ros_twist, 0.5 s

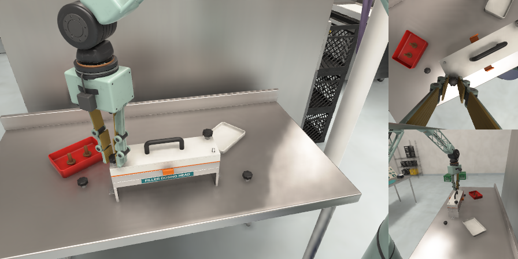R 741 -384 1013, 0 0 -100, -81 59 0, 30. Base. Camera 674 234 1505, -19 -80 -57, -97 23 1

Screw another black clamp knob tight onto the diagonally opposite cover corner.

twist: {linear: {x: 0.000, y: 0.000, z: 0.000}, angular: {x: 0.00, y: 0.00, z: -1.46}}
gripper: {position: 0.000}
cmd_vel: {linear: {x: 0.000, y: 0.000}, angular: {z: 0.000}}
